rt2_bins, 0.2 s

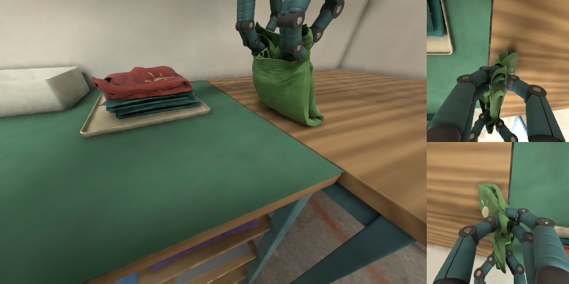R 459 -144 145, 20 -14 -97, -40 89 -21, 0, tips 0 0 144, 12 20 143, -12 12 150. L 560 -98 146, 11 -17 -98, 42 -89 21, 0, tips 0 11 144, 12 -3 146, -12 -4 145. Base. Head 0 36. Camera 187 0 152, 81 0 -58, 0 -100 0

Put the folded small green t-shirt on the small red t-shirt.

0 132 132 132 130 127 129 255 128 128 128 128 128 128 128 128 128 131 133 132 128 128 128 255 128 128 128 128 128 128 128 128 128 128 128 128 128 128
